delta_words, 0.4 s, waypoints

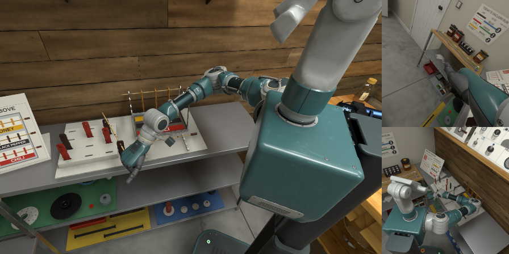R -160 647 433, -2 99 -16, -71 -13 -69, 0, tips 54 100 78, 23 47 56, 5 45 53, -12 42 47, -29 43 47. Base. Camera 760, 4 67 74, 100 -7 0

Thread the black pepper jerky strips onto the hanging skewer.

R right 28 near 26 tipnear 2 tipleft 1t501499500i500502499m500502499r500502501l500501500 B500500500
